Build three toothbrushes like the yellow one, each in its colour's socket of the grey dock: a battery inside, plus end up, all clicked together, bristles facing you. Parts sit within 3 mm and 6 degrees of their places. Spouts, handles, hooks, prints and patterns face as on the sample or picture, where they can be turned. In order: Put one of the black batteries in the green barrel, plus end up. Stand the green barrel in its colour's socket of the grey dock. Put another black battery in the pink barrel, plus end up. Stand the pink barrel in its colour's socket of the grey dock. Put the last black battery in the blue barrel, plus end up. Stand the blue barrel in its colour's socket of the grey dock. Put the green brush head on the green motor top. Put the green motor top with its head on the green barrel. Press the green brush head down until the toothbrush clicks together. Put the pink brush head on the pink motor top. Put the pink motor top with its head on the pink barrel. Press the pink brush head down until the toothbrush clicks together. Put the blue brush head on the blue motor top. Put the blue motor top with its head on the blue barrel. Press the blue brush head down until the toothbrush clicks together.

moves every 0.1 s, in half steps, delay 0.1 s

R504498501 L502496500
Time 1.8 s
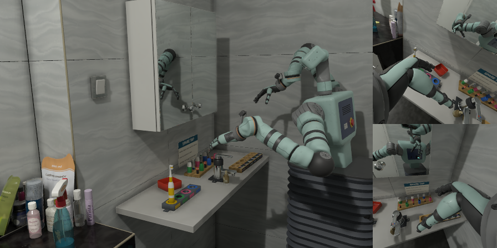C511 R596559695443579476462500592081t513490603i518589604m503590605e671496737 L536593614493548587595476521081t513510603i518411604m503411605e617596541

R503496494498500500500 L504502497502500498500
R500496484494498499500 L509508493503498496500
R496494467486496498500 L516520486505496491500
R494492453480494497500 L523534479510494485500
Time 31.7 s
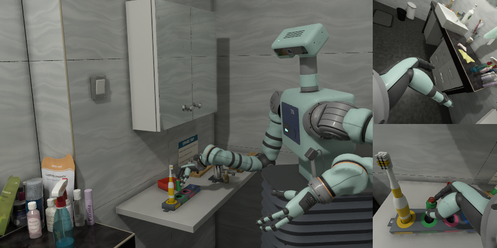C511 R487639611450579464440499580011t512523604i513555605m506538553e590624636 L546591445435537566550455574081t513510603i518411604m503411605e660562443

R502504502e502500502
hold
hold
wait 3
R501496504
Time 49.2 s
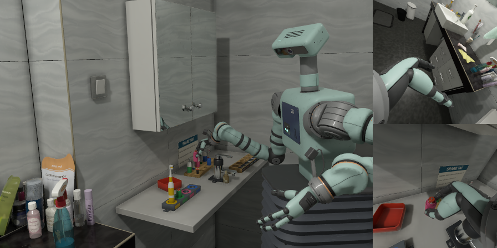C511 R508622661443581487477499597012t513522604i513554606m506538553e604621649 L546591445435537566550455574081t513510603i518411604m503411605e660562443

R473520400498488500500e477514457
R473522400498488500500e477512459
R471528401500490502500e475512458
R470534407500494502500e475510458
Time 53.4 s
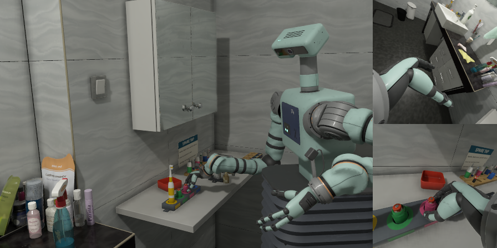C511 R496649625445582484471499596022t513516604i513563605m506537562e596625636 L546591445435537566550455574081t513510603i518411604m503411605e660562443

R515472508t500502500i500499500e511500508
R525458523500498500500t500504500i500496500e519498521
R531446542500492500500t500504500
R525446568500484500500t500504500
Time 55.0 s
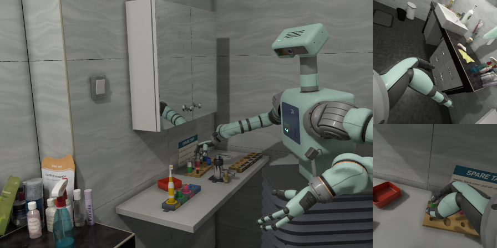C511 R514634694464582455422500563007t513526604i513555604m505537562e617575692 L546591445435537566550455574081t513510603i518411604m503411605e660562443

R511512536
R506506517
hold
hold
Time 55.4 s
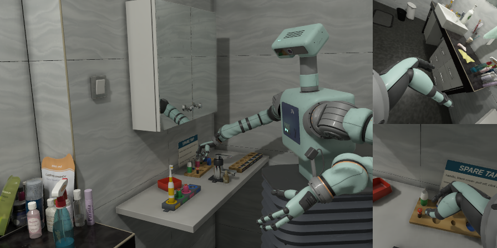C511 R515636699464582455422500563012t513522604i513556605m505537562e617574692 L546591445435537566550455574081t513510603i518411604m503411605e660562443

hold
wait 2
R499498496
hold
hold
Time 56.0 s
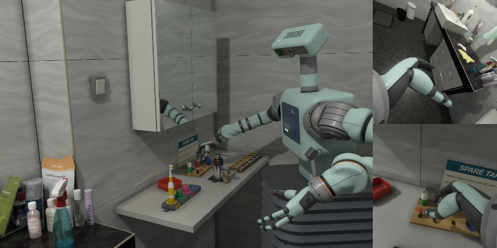C511 R515636699464582455422500563012t513522604i513556605m505537562e616574692 L546591445435537566550455574081t513510603i518411604m503411605e660562443

hold
R495510493500496500500
R490524487502494500500
R486532482502494500500
R484536480500494500500
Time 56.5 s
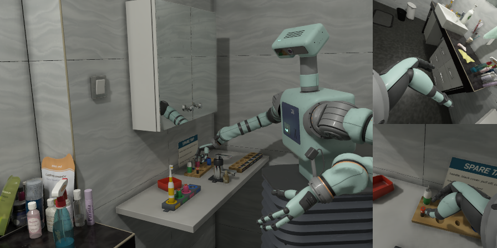C511 R513642696466582454419500559012t513522604i513556605m505537562e614578691 L546591445435537566550455574081t513510603i518411604m503411605e660562443

R486530480500496500500
R490520485
R495510491
hold
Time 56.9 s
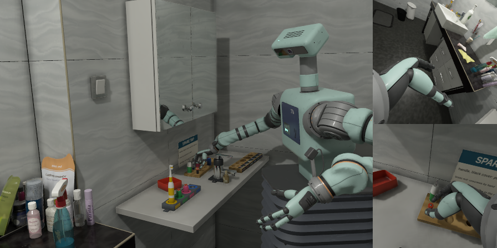C511 R511647693466582454419500558012t513522604i513556605m505537562e612583689 L546591445435537566550455574081t513510603i518411604m503411605e660562443

hold
Rt500504500i500498500
Rt500506500i500496500
hold
Rt500505500i500496500
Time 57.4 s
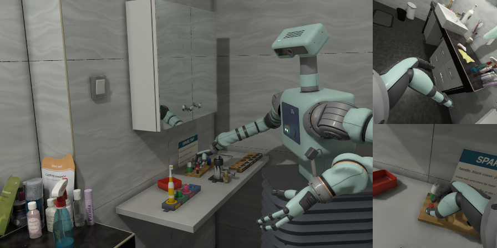C511 R511647693466582454419500558006t513527605i513554605m505537562e612583689 L546591445435537566550455574081t513510603i518411604m503411605e660562443

Rt500504500i501496500
Rt500504500i501496500
Rt500502499i500498499
Rt500507497i500493497m500500498
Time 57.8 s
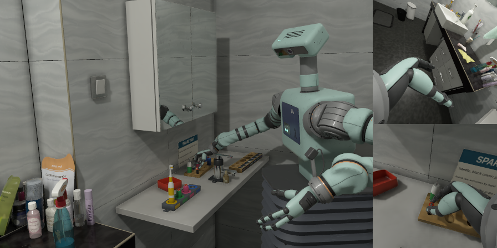C511 R511647693466582454419500558003t513529605i513552605m505537562e612583689 L546591445435537566550455574081t513510603i518411604m503411605e660562443

Rt501512495i502489496m500500497
Rt501513495i502488496
Rm500500497
hold
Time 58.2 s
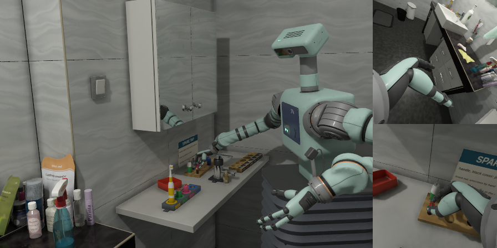C511 R511647693466582454419500558001t513531604i513551605m505537559e612583689 L546591445435537566550455574081t513510603i518411604m503411605e660562443

Rt501509497i501490497m500500497
Rt501505499i501494498
Rt501503499i501495498m500500497
Rt501504499i501495499
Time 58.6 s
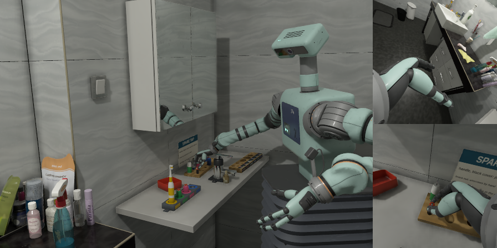C511 R511647693466582454419500558002t513529604i513551605m505537556e612583689 L546591445435537566550455574081t513510603i518411604m503411605e660562443

hold
R502498502
hold
hold
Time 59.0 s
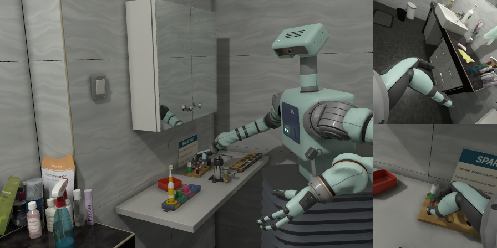C511 R511647693466582454419500558002t513529604i513551605m505537555e612583689 L546591445435537566550455574081t513510603i518411604m503411605e660562443

hold
R500484500
R500470500
R503452504500502500500
R507436509500508500500
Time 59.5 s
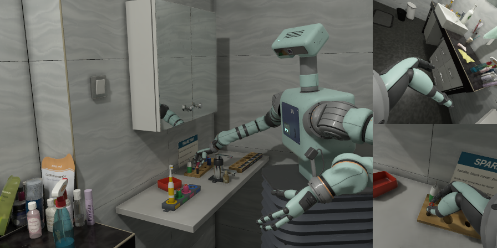C511 R511643694466582454419500559002t513529604i513551605m505537555e613579691 L546591445435537566550455574081t513510603i518411604m503411605e660562443

R515424522500518500500e531456512
R525420538500528500500e546466504
R536424551500532500500t501507498i500494498
R541434560500534500500t502508498i501492498m500501499
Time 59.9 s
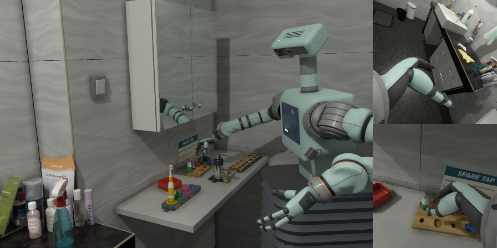C511 R515627700460582460429500571002t513529604i513551605m505537555e622570692 L546591445435537566550455574081t513510603i518411604m503411605e660562443

R543454570500534502500t501510497i501491497m500501498
R542474580500534502500i502490496
R537500586500534500500t501512496i502488496
R534522581500534498500i502488496
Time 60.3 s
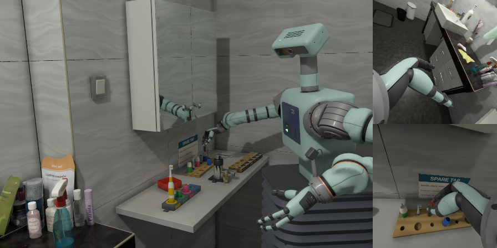C511 R525619719449582473452500588002t513530604i513550605m505538553e628570691 L547591445435537566550455574081t513510603i518411604m503411605e660562443

R526542564500532500500
R517554543500528500500
R509546521500518500500
R505532509500508500500
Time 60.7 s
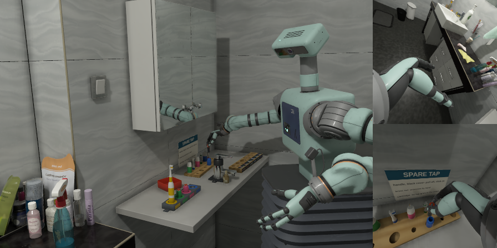C511 R529628729445582482469500595001t513530604i513550605m505538553e628580688 L546591445435537566550455574081t513510603i518411604m503411605e660562443

R502516502t501510497i501490497
Rt501506498i501494498
Rt501504499i501496499
Rm500500501
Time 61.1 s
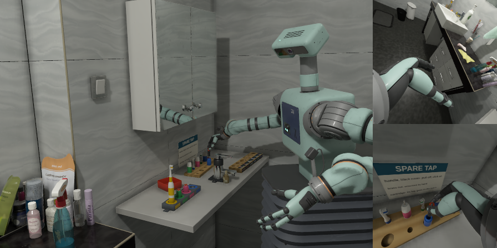C511 R530631730445582483471500596002t513530604i513551605m505538553e628581687 L546591445435537566550455574081t513510603i518411604m503411605e660562443

hold
Ri500495498
R500498498502500500500
R501500496506502501500
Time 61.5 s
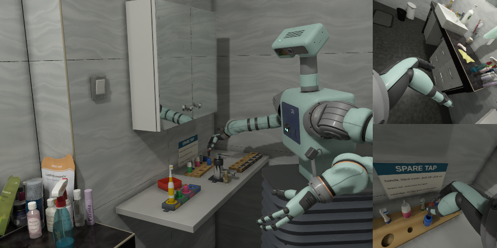C511 R530631730445582484471499596003t513529604i513551605m505538554e628582687 L546591445435537566550455574081t513510603i518411604m503411605e660562443

R499504494508502501500
R499510496506500499500
R500516498
R500520498
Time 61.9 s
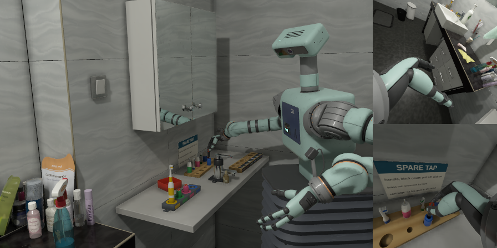C511 R530634729445583487471496596003t514529604i513551605m505538554e628586685 L546591445435537566550455574081t513510603i518411604m503411605e660562443

R500526500
R500534500
R500536500
R498528498
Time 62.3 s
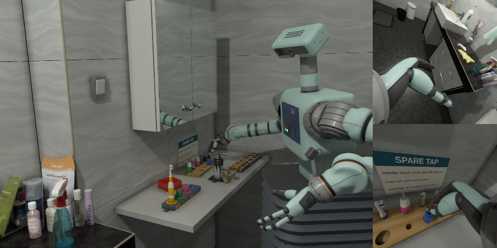C511 R530641729445583487471496596003t514529604i513551605m505538554e626590683 L546591445435537566550455574081t513510603i518411604m503411605e660562443

R500518498t500503499i500498499
Rt500501500i500499500
Rt500499500i500501500
Rt500498500i500501500
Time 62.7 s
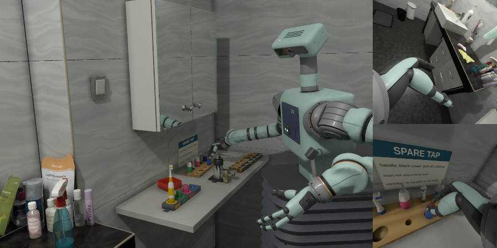C511 R530644729445583487471496596004t513529605i513552605m505538554e626591682 L546591445435537566550455574081t513510603i518411604m503411605e660562443

Rt500497500i500502500
Rt500497500i500503500
Rt500490500i500509500m500500502
Rt500489500i500509500m500497504
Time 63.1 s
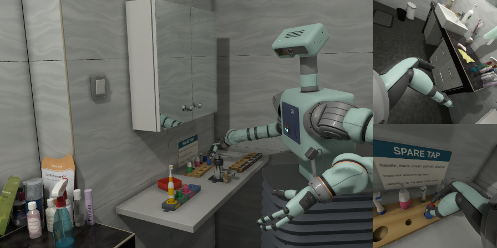C511 R530644729445583487471496596010t513524605i513556605m505538554e626591682 L546591445435537566550455574081t513510603i518411604m503411605e660562443

Rm500499506
Rm500500506
Rm500501504
hold
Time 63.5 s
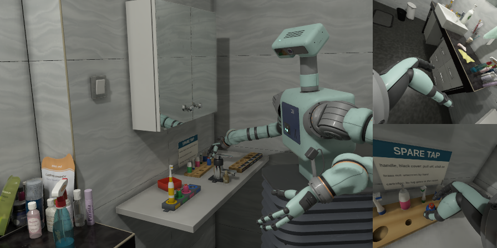C511 R530644729445583487471496596021t513516605i513563605m505537561e626591682 L546591445435537566550455574081t513510603i518411604m503411605e660562443

Rm500500501
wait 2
R500510502498500500500
R499522504496500501500
R501524504494500501500
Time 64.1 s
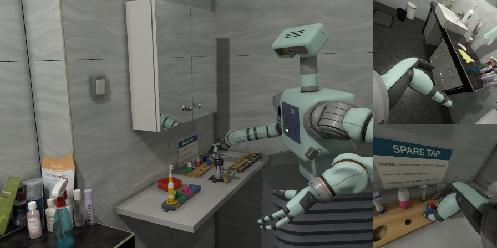C511 R530647730445582485471498596022t513515605i513563605m505537562e624592682 L546591445435537566550455574081t513510603i518411604m503411605e660562443

R501522504494500499500
R500512502
hold
hold
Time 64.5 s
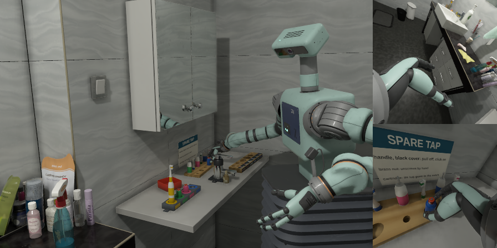C511 R530650730445582484471500596022t513515605i513563605m505537562e623592682 L546591445435537566550455574081t513510603i518411604m503411605e660562443

R500498500t500503500i500498500
Rt500505500i500496500
Rt500505500
Rt500505500i500496500
Rt500504500i500496500
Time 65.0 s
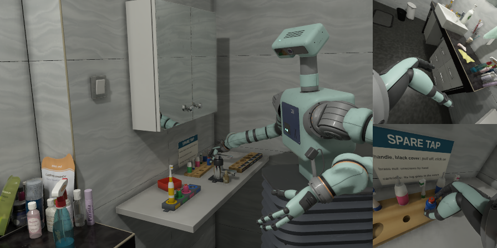C511 R530650730445582484471500596015t513520605i513559605m505537562e623592682 L546591445435537566550455574081t513510603i518411604m503411605e660562443

Rt499504500i499496500
Rt499499500i500496500
Rt499502500i500499500
Rt500507498i501495498m500500499
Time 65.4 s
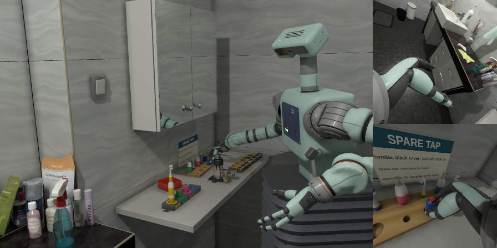C511 R530650730445582484471500596013t513521605i513556605m505537562e623592682 L546591445435537566550455574081t513510603i518411604m503411605e660562443

Rt501512497i501492498m500500497
Rt501512497i501491498
Ri501490498m500500497
Rm500500497
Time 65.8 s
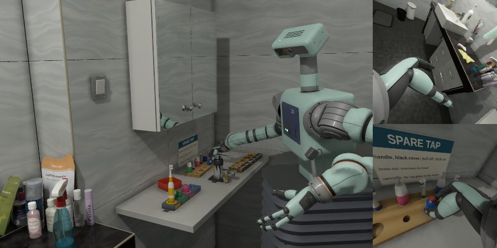C511 R530650730445582484471500596011t513523604i513556605m506537559e623592682 L546591445435537566550455574081t513510603i518411604m503411605e660562443

hold
Rm500500497
R500496498
R500484498
R498470498m500500498
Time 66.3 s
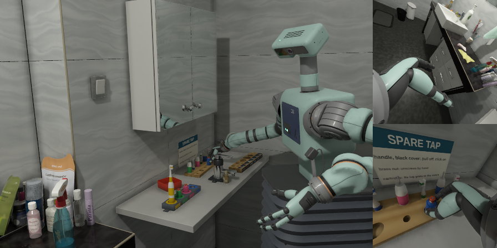C511 R530648730445582484471500596011t513523604i513555605m506537555e624591683 L546591445435537566550455574081t513510603i518411604m503411605e660562443

R495452491
R488436480e515476510
R479432457i502490497m500501499e511486506
R470432436500502500500e506500499
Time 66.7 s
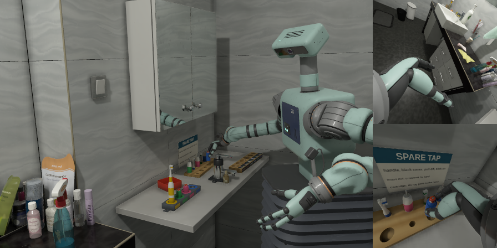C511 R526635723445582484472499596011t513523604i513555605m506537553e626588684 L546591445434537566550455574081t513510603i518411604m503411605e660562443

R468440423
R469448413
R474458406
R479468402498502500500
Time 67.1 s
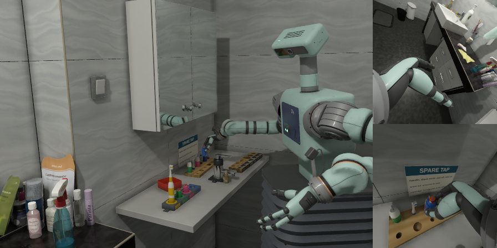C511 R520625704445582485473499596011t513523604i513555605m506538553e626592682 L546591445435537566550455574081t513510603i518411604m503411605e660562443

R479478400e478530485
R477484398e472534482
R477494400500500500500e465542475
R475500400e458546468
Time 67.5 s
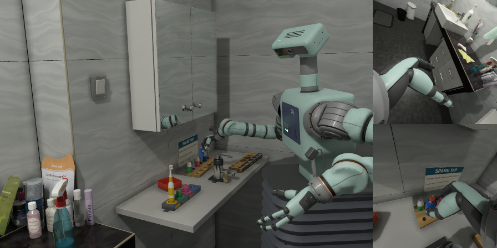C511 R516623682444582486474499597011t513523604i513555605m506538553e620600677 L546591445435537566550455574081t513510603i518411604m503411605e660562443

R473506400e453548462
R473512402e451550455
R473518402e450550449
R473520402e453546445
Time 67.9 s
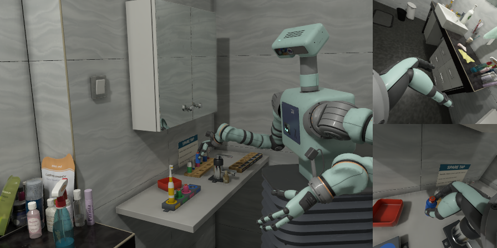C511 R509626660444582486474499597011t513523604i513555605m506538553e609611667 L546591445435537566550455574081t513510603i518411604m503411605e660562443

R472528406e457538446
R475538412498498500500e464532449
R479548427498496500500e477522461
R485554446500494500500e487512476
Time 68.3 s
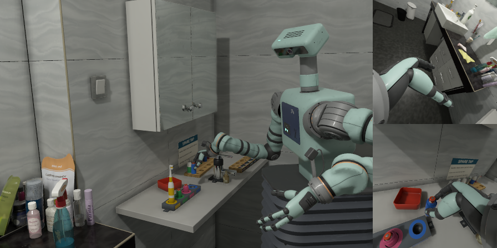C511 R504634643445582485473499596011t513523604i513555605m506538553e601618656 L546591445435537566550455574081t513510603i518411604m503411605e660562443

R492546469e495506489
R498532486e501502496
R501514496
R500502502
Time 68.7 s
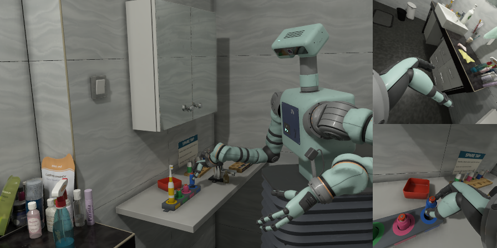C511 R503641639445582484472499596011t513523604i513555605m506538553e600619655 L546591445435537566550455574081t513510603i518411604m503411605e660562443

hold
hold
R502498500502500500500
R502500498506500499500
R502508498506500499500
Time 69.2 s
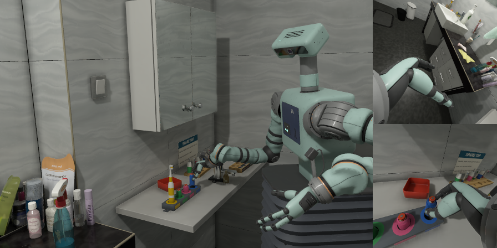C511 R503642638445583486471497596011t513523604i513555605m506538553e600619654 L546591445435537566550455574081t513510603i518411604m503411605e660562443

R502516500504500499500
R502520502
R500522502
R500524502
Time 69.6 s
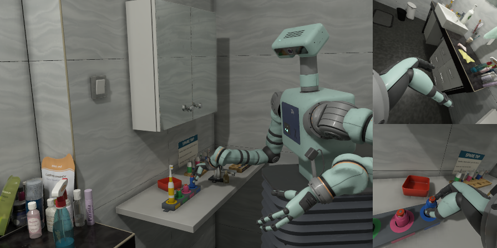C511 R503646638446583488472496596011t513523604i513555605m506538553e600619654 L546591445435537566550455574081t513510603i518411604m503411605e660562443

R502522502t501508498i500493498
R502510502t500503499i500498499
Rt500499500i500501500
R500498500t500499500i501501500
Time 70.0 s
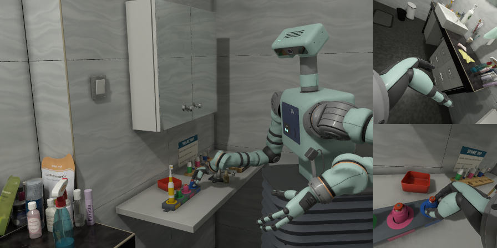C511 R503650638446583488471496596013t513522604i513557605m506538553e601619654 L546591445435537566550455574081t513510603i518411604m503411605e660562443

Rt500498500i501501500
Rt500497500i500502500
Rt500494500i500505500m500500501
Rt500495500m500499504
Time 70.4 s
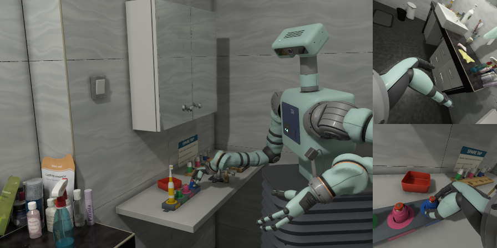C511 R503650638446583488471496596017t513519604i513559605m506538553e601619654 L546591445435537566550455574081t513510603i518411604m503411605e660562443

Rt500497500m500498506
Rm500499506
Rm500500505
hold
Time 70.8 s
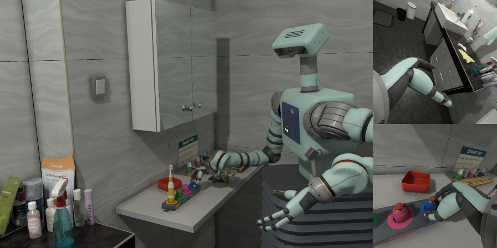C511 R503650638446583488471496596021t513516604i513562605m506536560e601619654 L546591445435537566550455574081t513510603i518411604m503411605e660562443

Rm500500502
hold
hold
R510486503e505496509
R517472508t500503500i500498500
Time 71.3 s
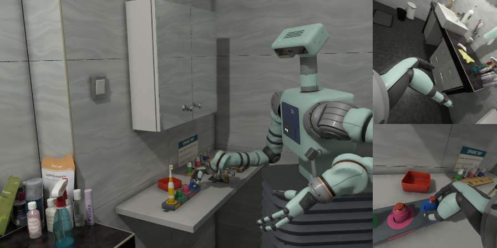C511 R504649638446583488471496596021t513516604i513562605m506536562e601619655 L546591445435537566550455574081t513510603i518411604m503411605e660562443

R523456523500504500500t500505500i500496500
R525444542500510502500t500505500
R524438564500516502500t500504500i500496500e519494511
R520438579500522502500t500501500i500498500e512492514
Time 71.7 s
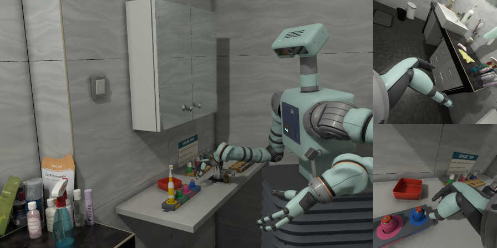C511 R510636649444583492480496598013t513521604i513558605m506536562e606618657 L546591445435537566550455574081t513510603i518411604m503411605e660562443

R516442591500522500500t500504499i500496499e510490517
R513448599500518500500t499501500i499499500e509486525
R511458602498512502500t500502500i500499500e513478536
R509468604498510502500t500505499i500495499m500500499e516470545
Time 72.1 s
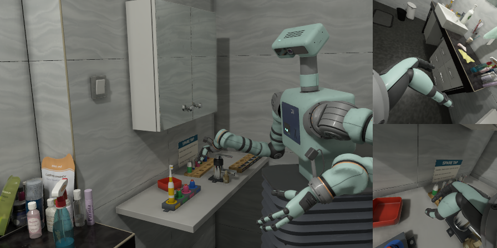C511 R512627668443582497491497600011t513523604i513556605m506536562e608614663 L546591445435537566550455574081t513510603i518411604m503411605e660562443

R510476606498510502500t500501500i500500501m499500500e516464545
R512484608498512502500t500503499i500497499e519466541
R516494609498516502500t500498501i500502501m500500501e520470533
R520504606498520502500i500501500e517478522
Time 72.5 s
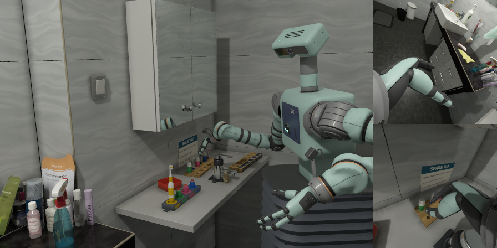C511 R515624695442581501502500600008t513525604i513555605m505536562e612607672 L546591445435537566550455574081t513510603i518411604m503411605e660562443

R525516602500522502500e514484514
R529526599502526502500e511492508
R530534597502526502500e505494507
R526542594502524500500e499494506
